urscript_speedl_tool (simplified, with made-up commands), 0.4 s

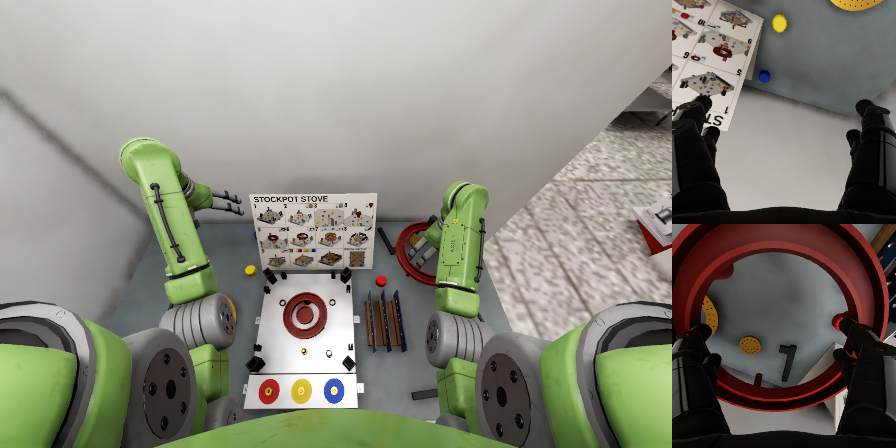R 296 667 350, -1 100 -1, -85 -1 -52, 126, tips 18 -81 142, 18 66 148, -18 65 147, -18 -81 142. L -358 518 392, -10 96 26, -94 0 -33, 126, tips 18 81 143, 18 -81 143, -18 -81 143, -18 81 142. Base. Head 0 55. Camera 836, -1 82 57, 100 1 0

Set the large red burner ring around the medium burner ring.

right: speedl(in_tool([-0.001, 0.010, -0.005, 0.01, 0.00, 0.00]), a=5)
right: rq_move(0)
right: set_thumb([0.000, 0.000, 0.000])
right: set_index([0.000, 0.000, 0.000])
right: set_middle([0.000, 0.000, 0.000])
right: set_ring([0.000, 0.000, 0.000])
left: speedl(in_tool([0.001, 0.012, 0.001, 0.01, 0.00, 0.00]), a=5)
left: rq_move(0)
left: set_thumb([0.000, 0.000, 0.000])
left: set_index([0.000, 0.000, 0.000])
left: set_middle([0.000, 0.000, 0.000])
left: set_ring([0.000, 0.000, 0.000])
set_base([-0.004, 0.007, 0.001])
set_head([0.00, 0.00])
